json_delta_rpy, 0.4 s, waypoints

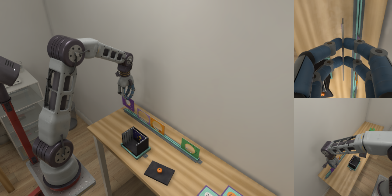R 802 116 1020, 0 0 -100, 100 0 0, 0, tips 18 -6 145, 18 7 145, -18 6 145, -18 -7 145. Camera 160 -731 1767, 56 59 -58, 72 -70 -1

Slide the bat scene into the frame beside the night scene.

{"arm": {"position": {"x": -74.8, "y": -147.5, "z": 5.8}, "rotation": {"roll": -0.2, "pitch": 0.3, "yaw": 0.0}, "thumb": {"thumb_x": 0.0, "thumb_y": 16.6, "thumb_z": -9.3}, "index": {"index_x": 0.0, "index_y": -23.8, "index_z": -13.5}, "middle": {"middle_x": 0.0, "middle_y": -23.7, "middle_z": -14.3}, "ring": {"ring_x": 0.0, "ring_y": 23.6, "ring_z": -13.5}}}
